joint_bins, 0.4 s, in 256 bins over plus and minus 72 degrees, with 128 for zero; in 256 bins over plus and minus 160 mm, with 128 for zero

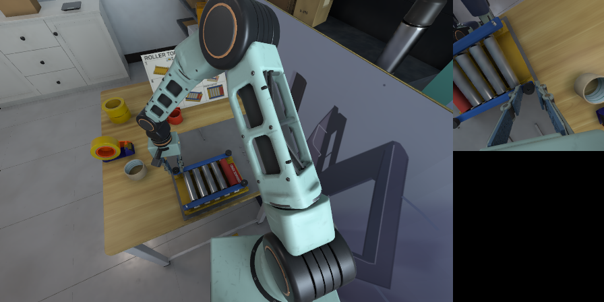R joints -16 45 32 105 -36 40 -119, 399 317 85, 0 0 -100, -14 99 0, 33. Torso joints 327. Camera -6 131 734, 59 -3 -80, -6 -100 0

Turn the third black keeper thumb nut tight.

130 128 129 129 127 128 122 42 128
